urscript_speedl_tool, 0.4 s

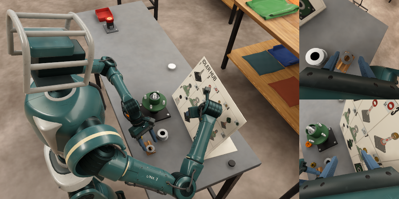R 227 922 696, -8 83 55, 99 0 15, 72. L 16 1051 607, 40 82 -42, -72 -1 -70, 58. Base. Camera 1108, 1 77 64, 100 -1 0

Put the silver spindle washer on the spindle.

speedl(in_tool([0.000, 0.000, 0.000, 0.00, 0.00, 0.00]), a=5) # right
rq_move(88) # right
speedl(in_tool([-0.024, -0.005, 0.047, 0.00, 0.00, 0.00]), a=5) # left
rq_move(122) # left
set_base([0.000, 0.000, 0.000])
